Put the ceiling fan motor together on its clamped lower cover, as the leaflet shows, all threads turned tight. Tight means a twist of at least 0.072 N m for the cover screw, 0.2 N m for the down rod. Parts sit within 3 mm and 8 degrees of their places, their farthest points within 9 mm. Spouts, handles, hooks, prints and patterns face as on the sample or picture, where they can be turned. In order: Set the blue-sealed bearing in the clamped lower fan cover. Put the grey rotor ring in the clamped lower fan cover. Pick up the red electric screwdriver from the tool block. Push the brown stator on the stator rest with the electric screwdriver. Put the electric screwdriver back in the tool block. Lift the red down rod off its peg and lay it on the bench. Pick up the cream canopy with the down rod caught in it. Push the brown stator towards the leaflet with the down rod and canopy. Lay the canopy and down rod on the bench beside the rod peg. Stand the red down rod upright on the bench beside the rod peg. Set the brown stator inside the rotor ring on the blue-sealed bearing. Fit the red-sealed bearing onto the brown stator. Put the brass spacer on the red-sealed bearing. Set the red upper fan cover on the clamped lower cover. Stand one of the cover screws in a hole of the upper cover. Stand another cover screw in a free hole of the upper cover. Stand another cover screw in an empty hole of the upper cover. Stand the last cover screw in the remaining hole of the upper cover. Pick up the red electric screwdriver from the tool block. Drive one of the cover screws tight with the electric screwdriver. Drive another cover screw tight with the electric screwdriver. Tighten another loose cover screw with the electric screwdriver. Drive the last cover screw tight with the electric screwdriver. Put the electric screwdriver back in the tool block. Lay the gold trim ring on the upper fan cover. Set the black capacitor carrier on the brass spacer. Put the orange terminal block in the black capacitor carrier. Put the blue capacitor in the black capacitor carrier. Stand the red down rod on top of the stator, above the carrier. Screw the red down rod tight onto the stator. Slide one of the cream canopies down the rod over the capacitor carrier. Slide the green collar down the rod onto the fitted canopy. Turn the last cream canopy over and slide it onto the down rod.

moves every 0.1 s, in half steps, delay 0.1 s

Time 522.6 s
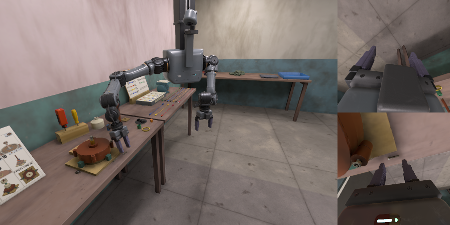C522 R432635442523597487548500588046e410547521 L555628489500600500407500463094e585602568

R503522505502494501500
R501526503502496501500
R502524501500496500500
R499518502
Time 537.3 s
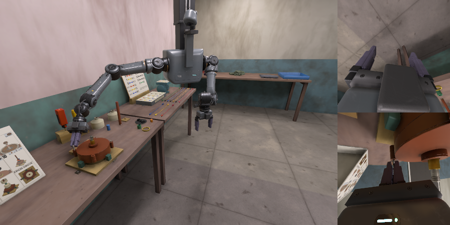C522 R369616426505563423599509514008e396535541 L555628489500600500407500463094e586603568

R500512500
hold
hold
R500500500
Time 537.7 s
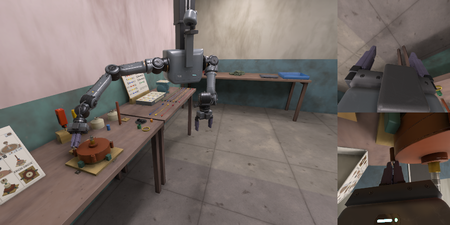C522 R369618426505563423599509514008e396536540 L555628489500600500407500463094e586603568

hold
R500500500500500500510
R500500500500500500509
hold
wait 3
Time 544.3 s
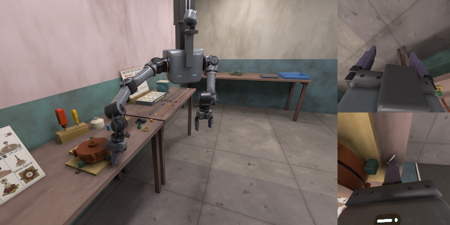C522 R423640416480595476597515479000e433556504 L555628489500600500407500463094e586603568

R504488487
R503476490
R499468496
R499464497
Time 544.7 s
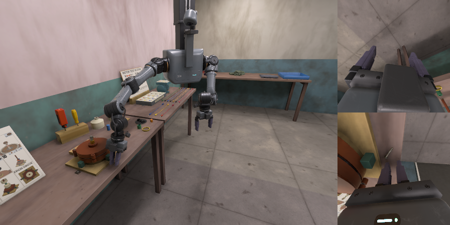C522 R423635414480595477597515479033e434553502 L555628489500600500407500463094e586603568

R500468500
R500478500
R500488500
hold
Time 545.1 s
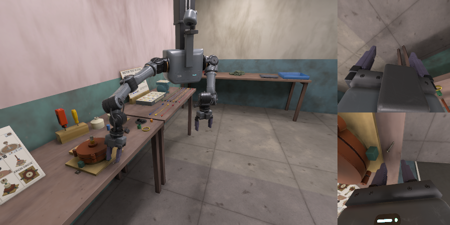C522 R423630414480595477597515479040e433551503 L555628489500600500407500463094e586603568

R500498500
hold
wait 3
R495500503 B500500501
R490500505500502500500 B500500503
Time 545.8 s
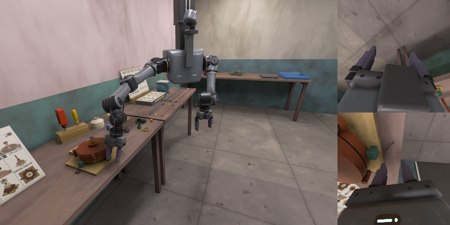C522 R423630414480595477597515479040e432551503 L555628489500600500407500463094e586603568

R485500508 B500500506
R482500511500504500500 B500500508
R479500514500504500500 B500500509
R474502517500504500500 B500500510
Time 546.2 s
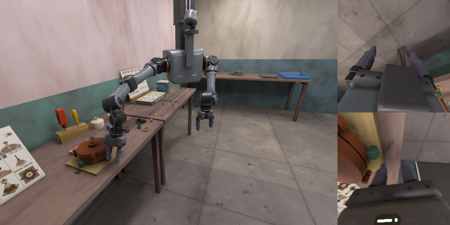C522 R423630414480595477597515479040e432551502 L558628489500600500408500461094e586603569

R467500517500504500500 B500500511
R467500519500506500500e474492515 B500500513
R461500523500506500500 B500500515
R459500525500506500500 B500500517
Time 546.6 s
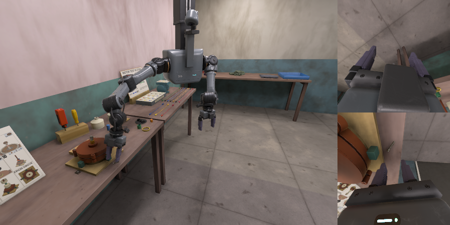C522 R423630414480595476597515479040e429550502 L562628490500600500410500457094e588603571

R455500528500506500500 B500500518
R454500527500508500500 B500500518
R449500530500508500500 B500500519
R446500531500508500500 B500500521
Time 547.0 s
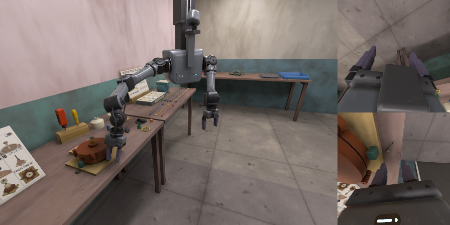C522 R423630414480595476597515479040e428550502 L568628492500600500412500452094e589603575

R444500532500508500500 B500500522
R444500532500508500500 B500500522
R443500534500510500500 B500500523
R440500536500510500500 B500500523
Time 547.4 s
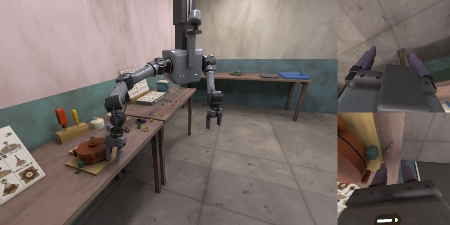C522 R423630414480595476597515479040e426547501 L576628495500600500416500446094e591603579

R440500536500510500500 B500500524
R438500535500510500500 B500500524
R440500536500508500500 B500500524
R440500538500508500500 B500500524
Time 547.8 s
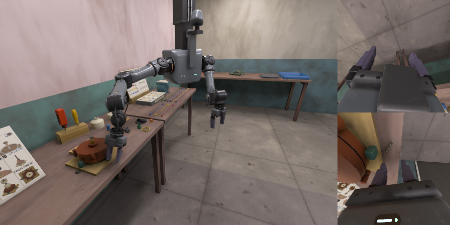C522 R424630413480595476597515479040e426543499 L584628499500600500420500440094e592603583

R440500536500510500500 B500500524
R441500534500510500500 B500500523
R441500534500508500500 B500500522
R441500534500508500500 B500500522
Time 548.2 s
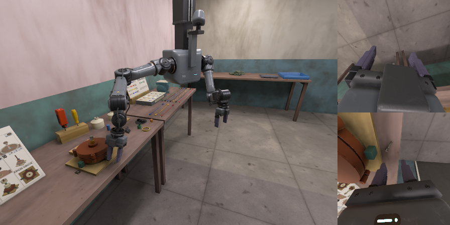C522 R424630413480595476597516480040e426537497 L591628503500600500425500434094e594603588

R445500533500508500500 B500500522
R449500530500508500500 B500500521
R451500528501508498500 B500500520
R451500528500508500500 B500500518
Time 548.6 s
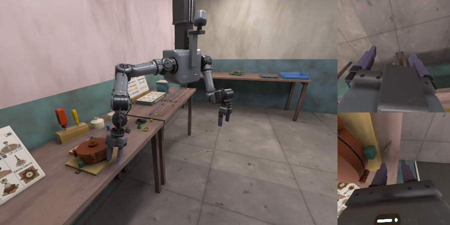C522 R424630413480595476597515480040e429530495 L597628507500600500429500430094e594603592

R454498525500506500500 B500500517
R459500523500506500500 B500500516
R464500522500506500500 B500500515
R466500521500506500500 B500500514
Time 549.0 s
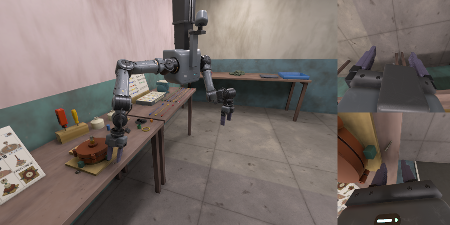C522 R425630413480595476597515480040e432525493 L602628511500600500433500426094e595603595

R469500517500504500500 B500500512
R472500514500504500500 B500500510
R477500512 B500500509
R482500509500502500500 B500500507
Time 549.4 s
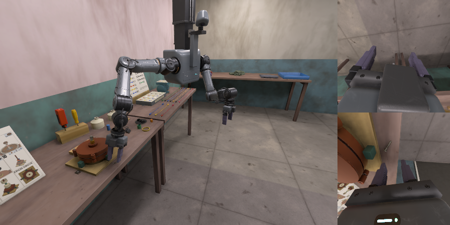C522 R425630413480595476597515480040e434521491 L605628513500600500435500424094e595603598

R487500508500502500500 B500500505
R492500506500502500500 B500500503
B500500502
R498500499
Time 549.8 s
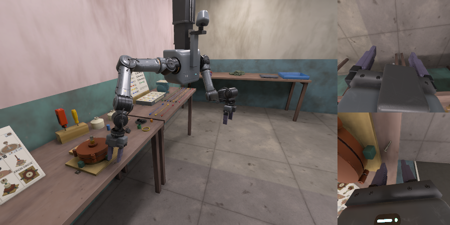C522 R425630413480595476597515480040e435520491 L606628514500600500436500423094e595603598

hold
R500500500
hold
hold
R500480500504494499526
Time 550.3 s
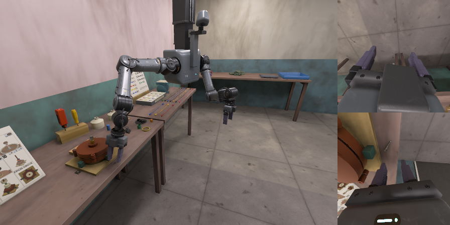C522 R425630413480595476597515480040e435520490 L606628514500600500436500423094e595603598

R499456502509486499500
R487432506511478497500
R476422517513474498500
R455430530516472497500
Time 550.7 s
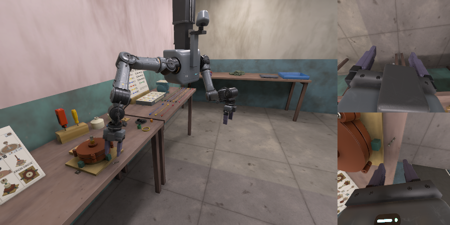C522 R422617415484597481599515496064e434513494 L606628514500600500436500423094e595603598

R440444538516472495500
R428456542514472494500
R423462545514472496500
R423464545514470494500
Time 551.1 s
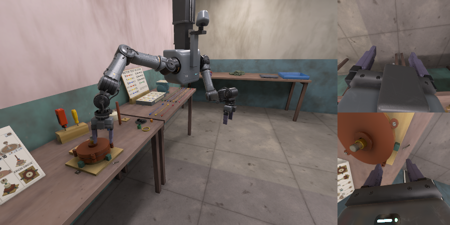C522 R407606424491599490598511519066e433505498 L606628514500600500436500423094e595603598

R425466545513470494500
R430478543513472494500
R438494537511474493500
R464522522508480494500
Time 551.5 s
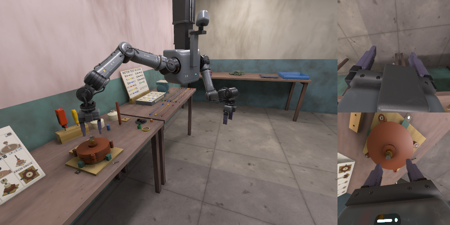C522 R392601433499600498591502541066e433504498 L606628514500600500436500423094e595603598

R489540509505488497500
R501542503503494499500
R501530498
R499518497
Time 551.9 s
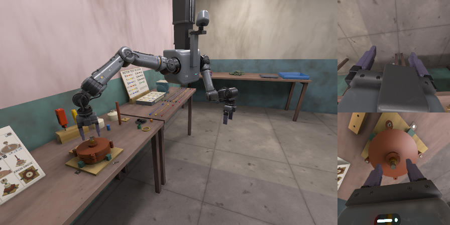C522 R391609434500600500589500547066e433510495 L606628514500600500436500423094e595603598

R500508500
hold
R500502500
hold
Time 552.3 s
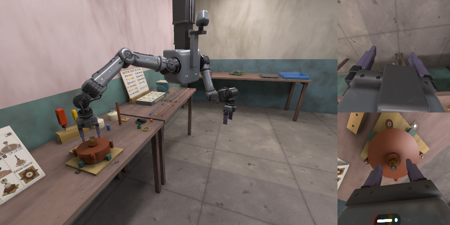C522 R390610434500600500589500546066e433510495 L606628514500600500436500423094e595603598

hold
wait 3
R500508500
R500520500
R502532501
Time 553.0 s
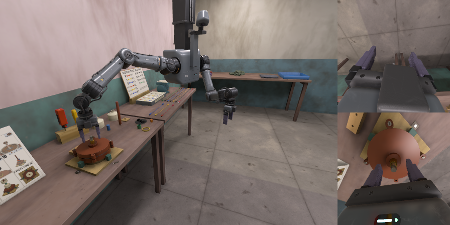C522 R390612434500600500589500546066e433512495 L606628514500600500436500423094e595603598

R500536500
R500532500
R500524500
R500514500
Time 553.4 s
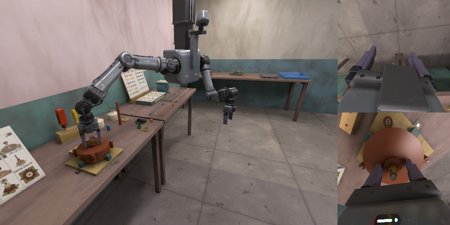C522 R391619434500600500589500546066e433516494 L606628514500600500436500423094e595603598

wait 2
R500500500500500500460
R500500500500500500460
R500500500500500500460
hold
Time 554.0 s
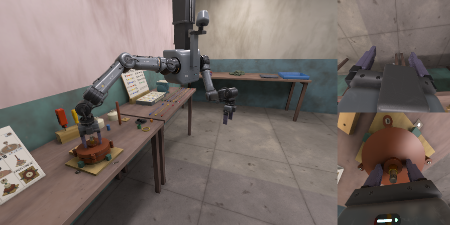C522 R391620434500600500589500546064e433517494 L606628514500600500436500423094e595603598

R500500500500500500460
R499500502500500500460
R499500502500500500490
R500500500500500500490
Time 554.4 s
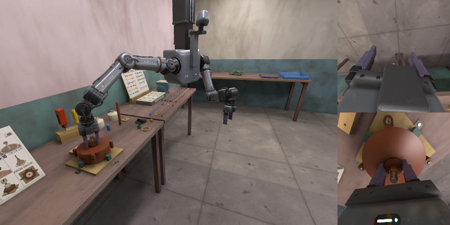C522 R390620434500600500589500546047e433517494 L606628514500600500436500423094e595603598

R502500501500500500490
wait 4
R501508503
R503514505
R506522508
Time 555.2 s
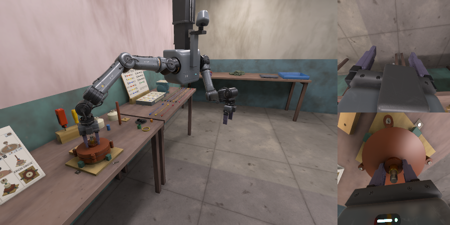C522 R390620434500600500589500546047e433516494 L606628514500600500436500423094e595603598

R508532509
R509538511
R510544514502500501500
R512546514
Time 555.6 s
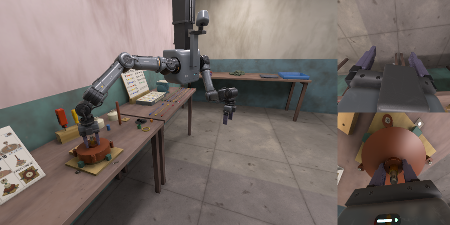C522 R390621434500600499589500545047e432517494 L605628513500600499436500423094e595603598

R512550516
hold
R512548514
R510536514
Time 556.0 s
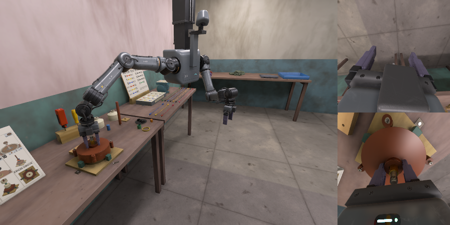C522 R390621434500600499589500545047e432517494 L605628513500600499436499423094e595603598

R508524509
R504510508
R501500504
R499498502
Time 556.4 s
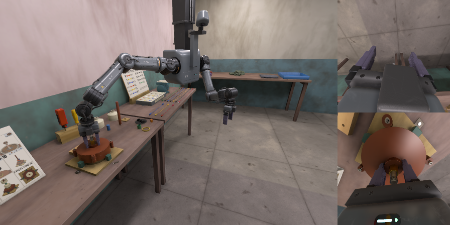C522 R390621434500600500589500545047e432517494 L606628514500600500436500423094e595603598

hold
hold
R499498504502500501500
hold
R501498504500500500500
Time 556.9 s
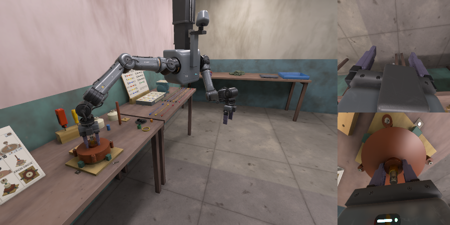C522 R390621434500600500589500545047e433517494 L606628514500600500436500423094e595603598

hold
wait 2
R499498502
R499500502502500501513
hold
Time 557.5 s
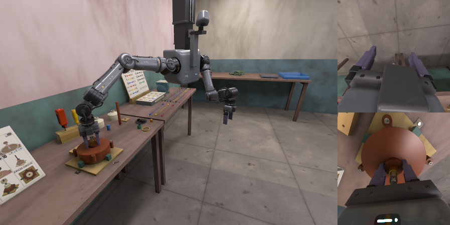C522 R390621434500600500590500544047e433517494 L606628514500600500436500423094e595603598

hold
hold
R500500500
R501500498
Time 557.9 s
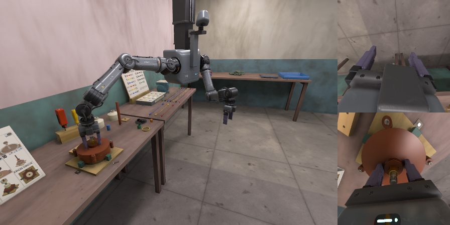C522 R390621435500600500590500544060e433517494 L606628514500600500436500423094e595603598

R501496498
R500478500
R500456500
R500444500
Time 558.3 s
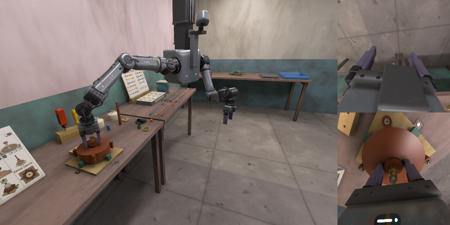C522 R391617434500600500590500544060e433514494 L606628514500600500436500423094e595603598

R500442500
R500434500
R504432499500498500500
R525454489
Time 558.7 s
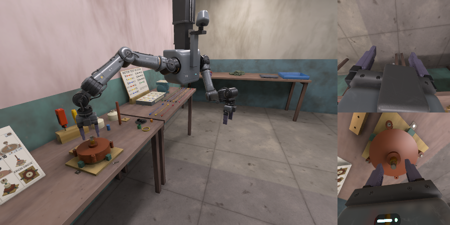C522 R391603434499600500589501545060e434505497 L606628514500600500436500423094e595603598

R549486478501496498481
R567522473501494498500
R574546471e512512481
R575556467500496500500
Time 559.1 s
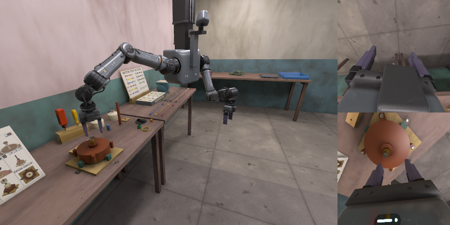C522 R402603429500600500588500548060e436505494 L606628514500600500436500423094e595603598

R574558467500496500500
R573562469500496500500
R565566473500496500500
R548576480498496499500
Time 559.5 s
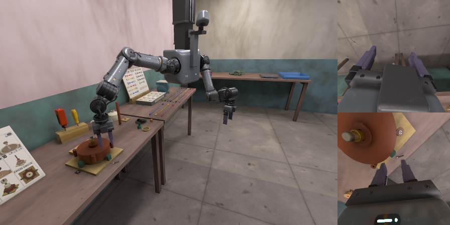C522 R418616422500600501587500550041e439514488 L606628514500600500436500423094e595603598

R531584487498496499500
R514570494500496500500
R505550497
R499526497
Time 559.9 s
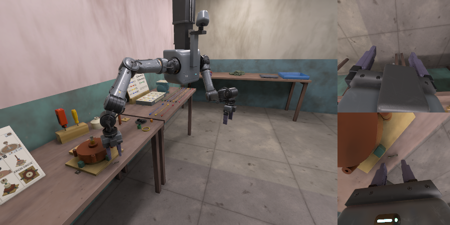C522 R424632420500600500585500552041e440528485 L606628514500600500436500423094e595603598

R498512499
R501504498
hold
hold
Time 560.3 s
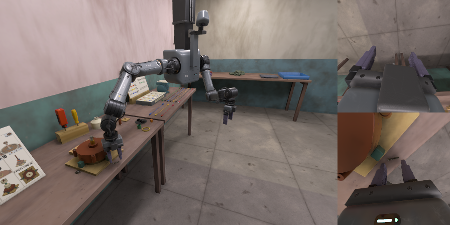C522 R424635420500600500585500553041e440529485 L606628514500600500436500423094e595603598

hold
R499504502
R499510504500498500500
R499516504
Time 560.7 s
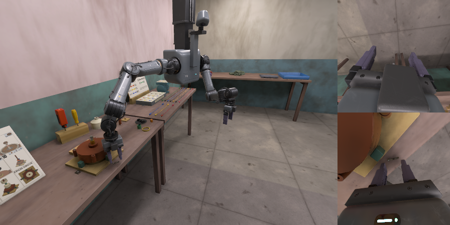C522 R424636420500600500585500553041e440530485 L606628514500600500436500423094e595603598

R499518504500498500500
R499520502
R499520502
R501516503
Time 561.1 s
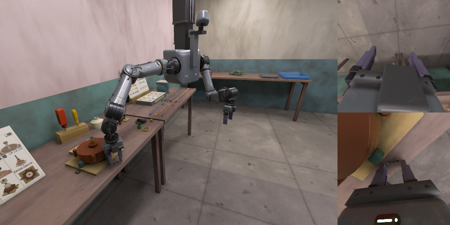C522 R424640421500600500584500554041e440534485 L606628514500600500436500423094e595603598

R500512500
hold
hold
R500500500
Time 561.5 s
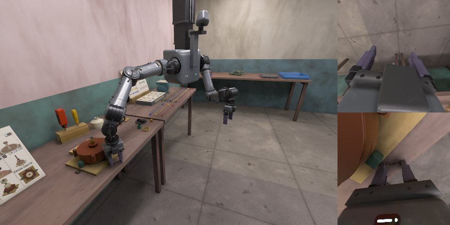C522 R424642421500600500584500554041e440536485 L606628514500600500436500423094e595603598

R500502500500500500460
hold
hold
hold
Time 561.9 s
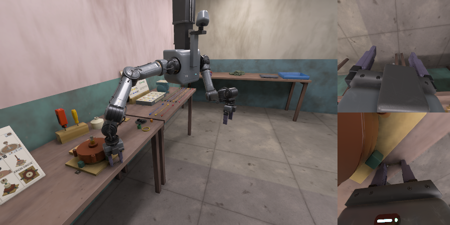C522 R424642421500600500584500554034e440536485 L606628514500600500436500423094e595603598

hold
hold
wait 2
R501484498
R500464500500502500500
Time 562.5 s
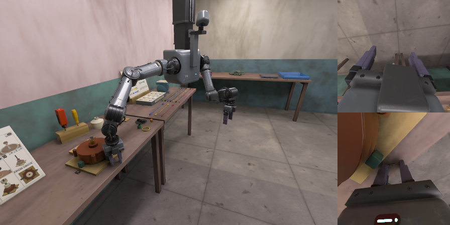C522 R424641421500600500584500554033e440534485 L606628514500600500436500423094e595603598

R503440509500512500500
R509428526500524500500
R513454557500528500500
R520492588501530498500
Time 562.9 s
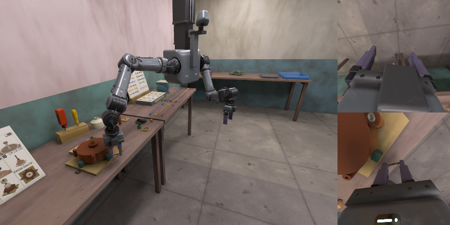C522 R426628427499600499591501541033e438513489 L606628514500600500436500423094e595603598

R526514603501530498500
R527516601501530498500
R527514599501530498500
R526512596502530501500
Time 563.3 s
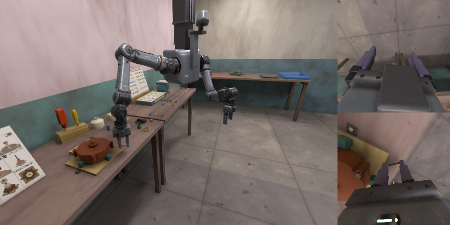C522 R431631449500600499598500519033e434502498 L606628514500600500436500423094e595603598

R527514599502528501500
R527514599500528500500
R526512596501530498500e495476522
R525514594501530498500e497484516
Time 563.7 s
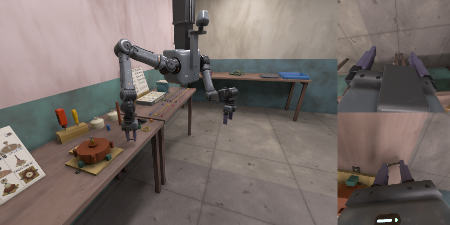C522 R437634471500600500600500496033e432496504 L606628514500600500436500423094e595603598

R522524583500528500500e493500510
R519532565502524501500
R509530537503514499500
R503522511
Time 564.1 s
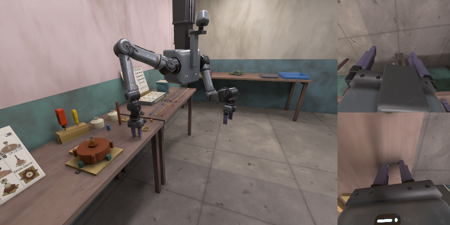C522 R441640485500600500598500479033e430498505 L606628514500600500436500423094e595603598

R499512497
R501504498
hold
hold
R498500499499500502510
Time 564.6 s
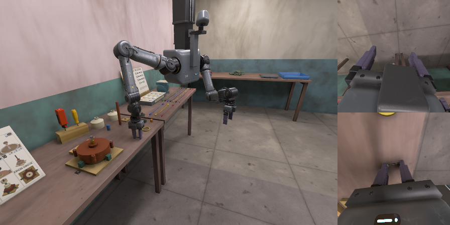C522 R441642485500600501598500479033e430500504 L606628514500600500436500423094e595603598

R498500499499500502509
hold
hold
hold
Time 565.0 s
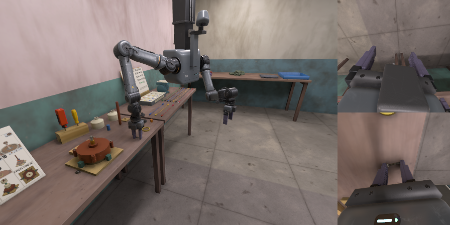C522 R441642485500600500598500479043e430500504 L606628514500600500436500423094e595603598

hold
R500496500
R500480500
R500466500500494500500
